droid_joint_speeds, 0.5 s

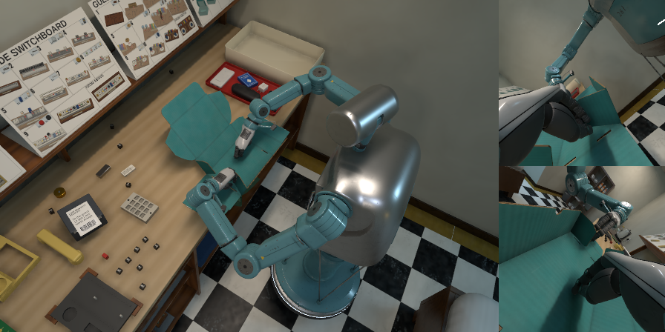R joints 95 30 -100 90 106 -38 -43, 530 -25 817, 12 8 -99, 1 100 8, 0, tips 12 53 120, 21 43 122, 9 57 126. L joints 41 30 -19 95 97 -86 -60, 476 131 847, -5 -44 -90, 2 90 -44, 4, tips 15 -37 125, 21 -56 125, 4 -56 125. Torso joints 214. Base. Camera 121 792 2017, 23 -53 -81, -86 -50 8

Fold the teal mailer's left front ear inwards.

[0.00, 0.00, 0.00, 0.00, 0.00, 0.00, 0.00, 1.00, 0.000, 0.000, 0.000, 0.000, 0.000, 0.000, 0.000, 0.000, 0.000, 0.18, -0.18, -0.32, -0.05, -0.15, -0.11, 0.59, 0.95, 0.000, 0.000, 0.000, 0.000, 0.000, 0.000, 0.000, 0.000, 0.000, 0.000, 0.000, 0.000, 0.000]
